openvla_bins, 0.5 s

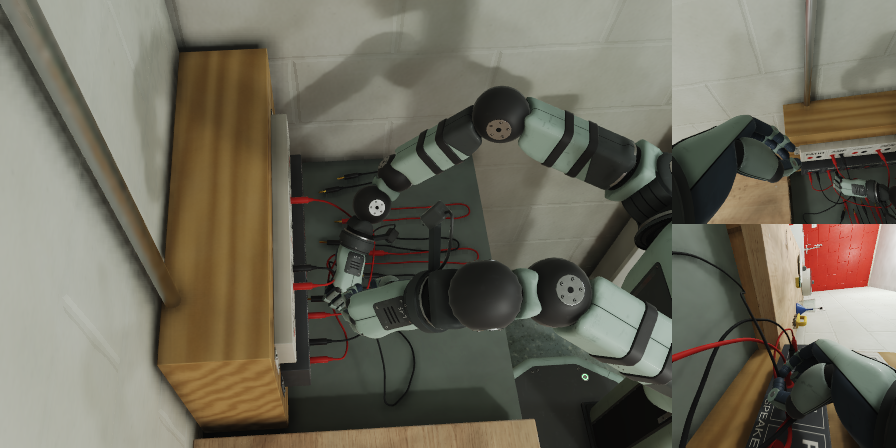R -11 144 1323, -54 58 61, 8 76 -64, 0, tips 15 31 91, 16 46 92, 5 36 62, -8 34 56. L 39 78 850, -7 -13 99, 90 -44 1, 9, tips 13 -29 105, 18 -50 105, 3 -50 105, -10 -51 102. Base. Camera 1363, -1 -50 -87

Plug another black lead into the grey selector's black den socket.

128 128 128 128 128 128 0 131 145 115 132 113 114 128 128 125 128 128 125 128 128 128 128 128 128 28 128 128 128 128 128 128 128 128 128 128 128 128 128 128 128
